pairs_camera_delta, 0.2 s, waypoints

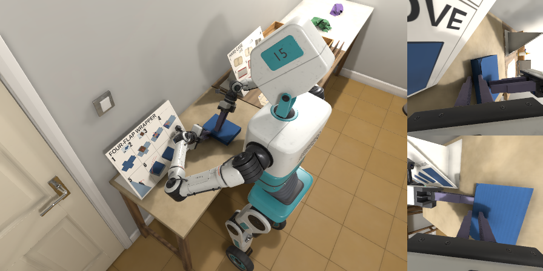R 80 -38 1523, -36 87 33, 50 -12 86, 20. L 21 -5 1537, 48 -8 87, 38 -88 -29, 20. Base. Camera 1207, 0 -64 -77

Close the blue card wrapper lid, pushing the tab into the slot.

R: position x=+1 y=+5 z=+8 rotation rx=-0.1 ry=-0.1 rz=+0.0 grip=+1 | L: position x=+1 y=+0 z=+1 rotation rx=+0.0 ry=+0.0 rz=+0.0 grip=+1 | base forward=+0 left=+0 turn_left=+0.0
